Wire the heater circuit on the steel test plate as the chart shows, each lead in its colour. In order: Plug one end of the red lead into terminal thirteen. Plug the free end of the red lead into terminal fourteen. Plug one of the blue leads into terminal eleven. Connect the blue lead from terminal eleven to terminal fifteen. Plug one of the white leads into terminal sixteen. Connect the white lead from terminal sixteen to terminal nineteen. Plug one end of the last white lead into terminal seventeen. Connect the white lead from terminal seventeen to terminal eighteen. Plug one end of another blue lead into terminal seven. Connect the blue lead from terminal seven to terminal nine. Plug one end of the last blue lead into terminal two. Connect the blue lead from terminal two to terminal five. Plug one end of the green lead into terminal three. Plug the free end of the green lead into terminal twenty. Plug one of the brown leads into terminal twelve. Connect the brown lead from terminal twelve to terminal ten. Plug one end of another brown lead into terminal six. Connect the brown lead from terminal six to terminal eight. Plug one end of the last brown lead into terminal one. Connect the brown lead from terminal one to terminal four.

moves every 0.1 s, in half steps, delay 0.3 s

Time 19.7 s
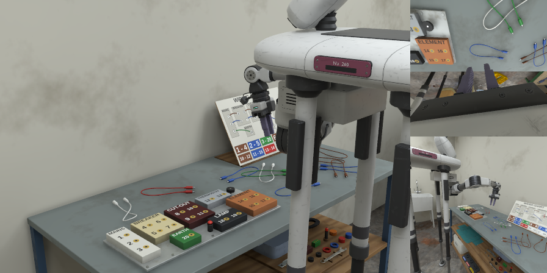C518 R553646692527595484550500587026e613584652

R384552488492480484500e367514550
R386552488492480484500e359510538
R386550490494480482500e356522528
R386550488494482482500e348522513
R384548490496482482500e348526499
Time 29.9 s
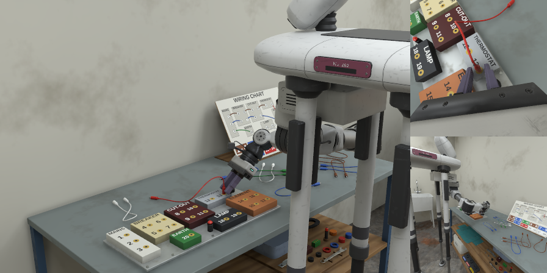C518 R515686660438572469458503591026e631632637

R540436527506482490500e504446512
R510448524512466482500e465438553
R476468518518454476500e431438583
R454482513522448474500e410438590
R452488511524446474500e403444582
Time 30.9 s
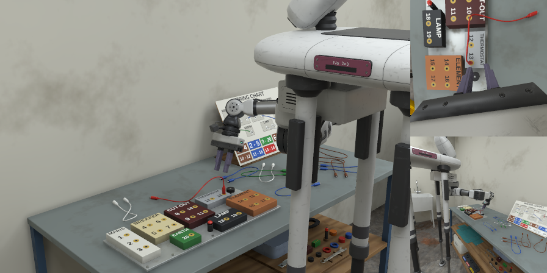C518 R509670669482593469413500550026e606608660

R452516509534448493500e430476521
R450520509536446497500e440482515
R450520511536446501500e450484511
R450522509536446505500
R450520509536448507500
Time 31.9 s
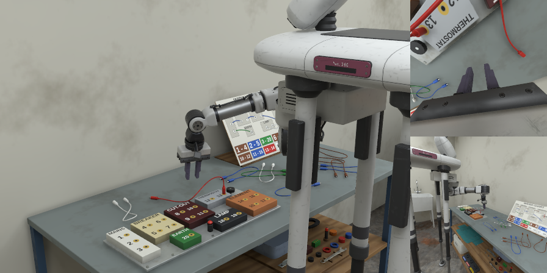C518 R484678674487596525411500455026e579600669

R454502509526448524500
R456504509524450526500
R462508507520454526500
R470514505512466520500
R482520506508478514500
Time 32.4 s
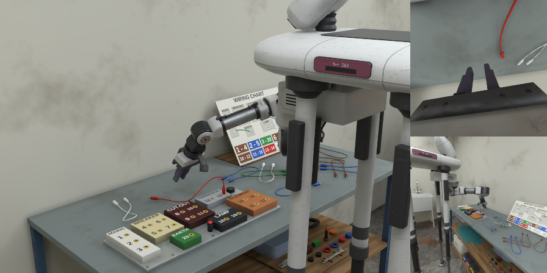C518 R471680677454583533442500419026e584605668

R490514504
R498506502500496502500
hold
hold
R484504492502502502500
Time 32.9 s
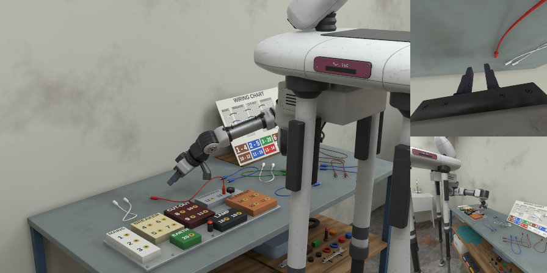C518 R466683677440575528458500409026e587610668

R466510485502502504500
R448518477502504506500
R440522475504504506500
R444530473504504506500
R456534479502502506500
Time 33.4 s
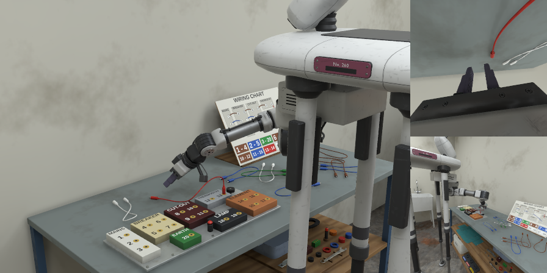C518 R460685675439573529457500410026e582616669

R476534490
R492530496
R500526498
R502520500
R500510500
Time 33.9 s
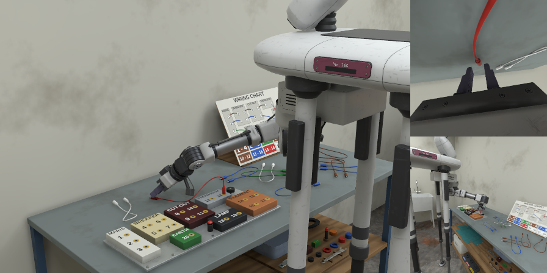C518 R451693671436570531455500410026e574627669

R500504500
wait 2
R500506500
R500508500
R500510500
hold
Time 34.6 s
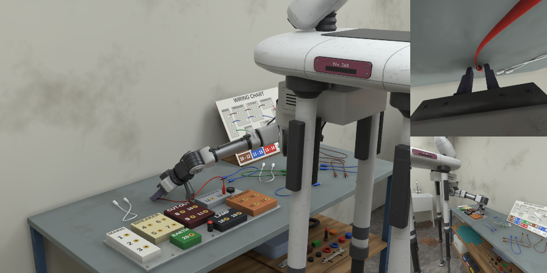C518 R451696671436570532456500410026e574629668

hold
R500506500500500498474
R500504500
hold
hold
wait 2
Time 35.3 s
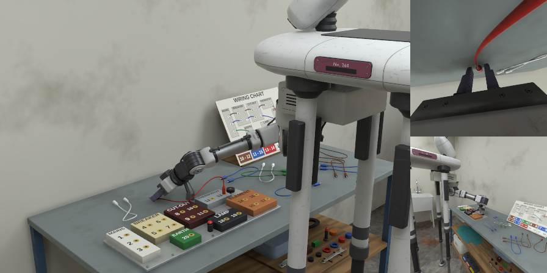C518 R451696670436570531456500410014e574630668

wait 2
R502480504
R504456502500504498500
R522436494494514490500
R544430487486526480500
R562436483480536472500
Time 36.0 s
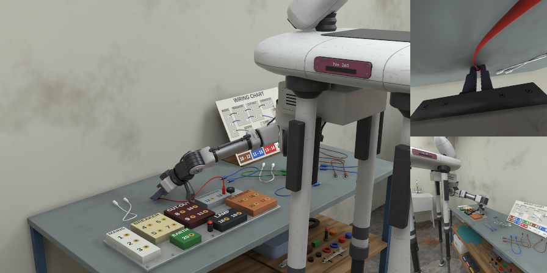C518 R451693671436570532455500411010e574626669

R572446479475542468500
R578454477471546467500
R582458475469546469500
R582466477466546473500
R582472477462546475500
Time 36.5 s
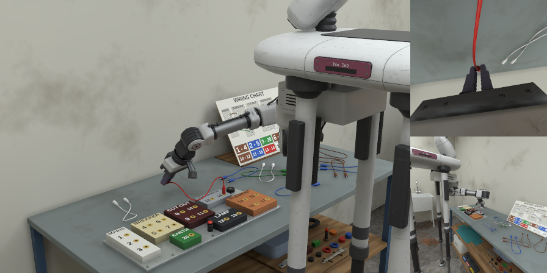C518 R465677667462586534432499427010e573609670

R582476479460548477500
R582480479458548481500
R584484477458546485500
R584486477458546489500e566516485
R584490477456548493500
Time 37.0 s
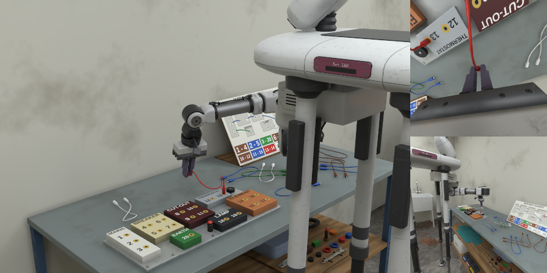C518 R486669661494599514408499462010e581605669

R584494477456548495500e588528471
R582500477456546499500
R580502477458544503500e603540450
R580508477458544509500e611548434
R580516477460544511500
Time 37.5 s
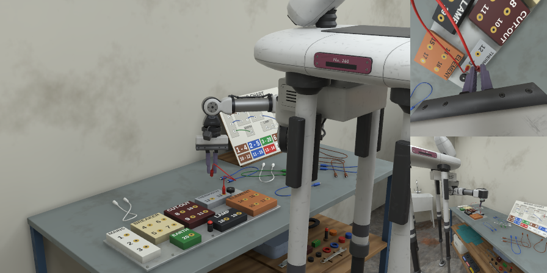C518 R508666655499597477400500504010e603612662

R572530479464540511500
R562546481470534511500
R540552489482522508500e547546441
R520548494492512504500
R506530498
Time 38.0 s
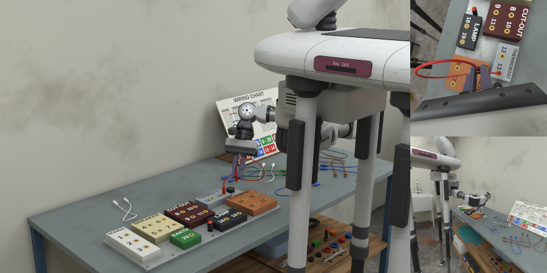C518 R529671649476582449409500542010e628628642

hold
hold
hold
R500510498498500496500
R502518498496500494500
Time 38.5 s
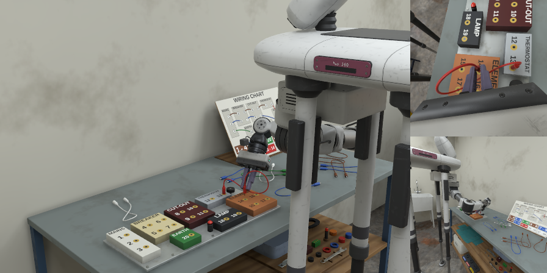C518 R533679648469578446413500549010e631632638

R502518498
R500514500
R500516500
R500520500502500498500
R500526500
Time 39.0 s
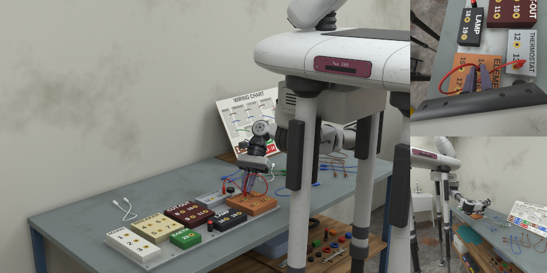C518 R533682648471578445413503549010e630633638

R498532498504500498500
R498530498
hold
R498518498502500496500
R498512500500500496500e498494506
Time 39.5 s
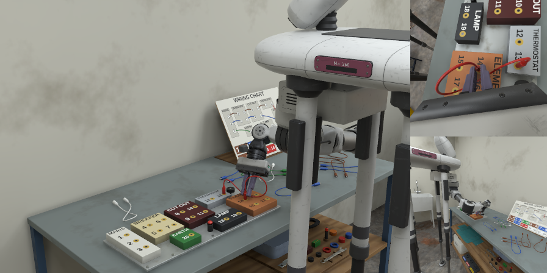C518 R533685648471578445413502549010e630634638

R498506500500500498500
R500500500
hold
R500498500
hold
hold
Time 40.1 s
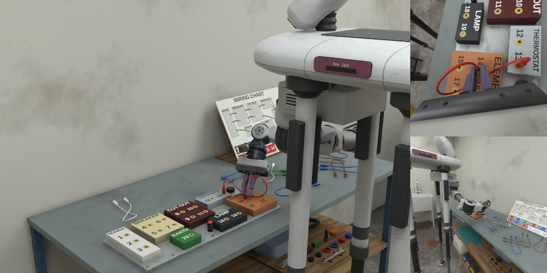C518 R533685648472578445413503549010e630633638

R500500500500500500516
hold
hold
hold
hold
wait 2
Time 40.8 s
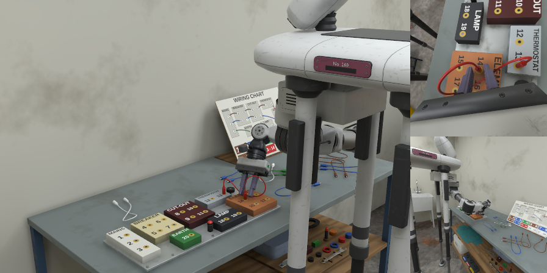C518 R533685648472579445413503549026e630633638

hold
R506484512
R514464524
R525440540
R533422553e506458506
R537410563500500502500e504444510
R539406569e500444512
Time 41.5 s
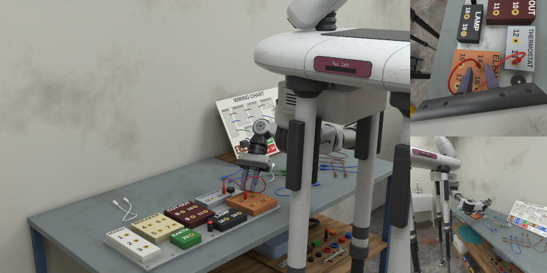C518 R536678652472579445413503549026e631630639

R545414573508504496500e500444508
R549434575518508490500e506440500
R549476571532514481500
R545514563542518473500
R541532555547520467500e516458480
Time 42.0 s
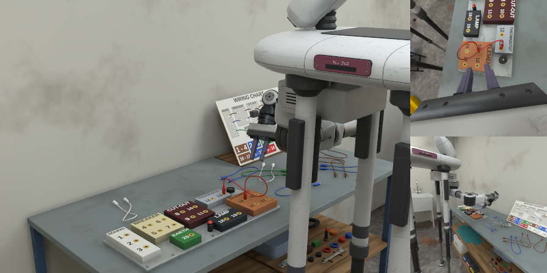C518 R546656671472583451414502552026e632615640

R539538551547520465500e508452486
R535538549545522463500e504452492
R531536547545522463500e492458504
R529534543543522461500e480456516
R531536539539522459500
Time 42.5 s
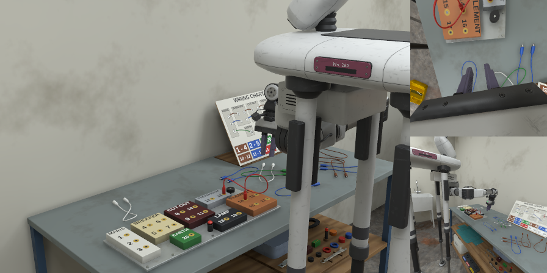C518 R557663685494599491426501567026e634603637

R541536535537522457500
R552538529537520455500
R568538521533520455500
R578538515531520455500
R582538509527520456500
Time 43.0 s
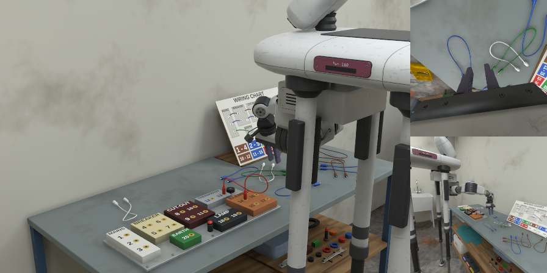C518 R568672695533591524440500580026e627595643

R576538505521516462500
R556538503514512474500
R534534501508508484500
R516522498504504492500
hold
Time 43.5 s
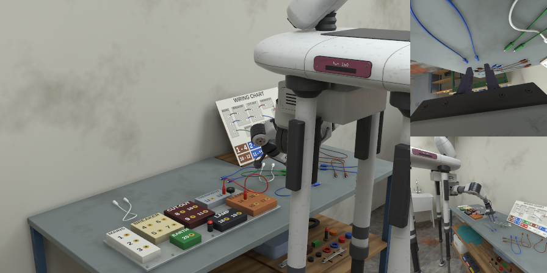C518 R587682698565567535453500588026e622598649

hold
hold
R520504512500496498500e502490496
R542510525500494498500
R557520533500494498500
